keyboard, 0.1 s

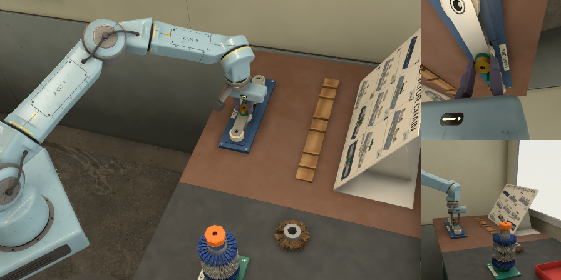R -17 993 985, 1 100 0, -92 1 40, 26. Base. Camera 1056, -8 75 66, 99 10 0

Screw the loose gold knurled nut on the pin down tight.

> w1 e5 x26
